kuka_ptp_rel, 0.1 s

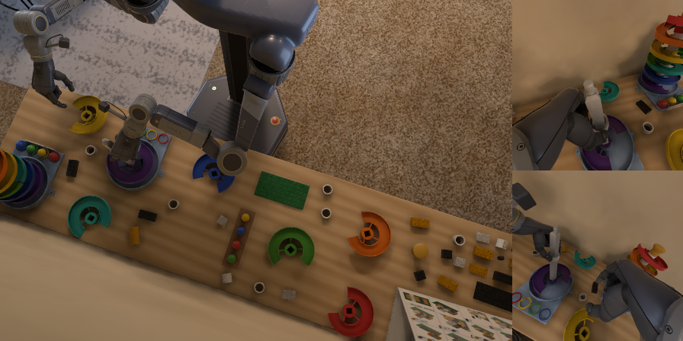R joints 88 71 -63 106 92 -78 3, 432 -332 1030, 2 27 -96, 97 24 9, 28, tips 15 17 124, 15 76 126, 6 44 74, -10 40 66, -21 39 60. L joints 0 64 -73 91 24 -86 103, 497 -138 941, 9 -45 -89, -97 -25 2, 20, tips 14 -23 124, 15 -70 126, 7 -45 63, -10 -43 56, -22 -41 51. Torso joints 547. Base. Camera 579 442 2250, -19 -11 -98, -49 87 0

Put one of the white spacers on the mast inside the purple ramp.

R: GRIP(28.1)
L: PTP_REL {A1 0.60, A2 -2.45, A3 -2.12, A4 -1.35, A5 -2.38, A6 2.89, A7 0.94}
L: GRIP(4.8)
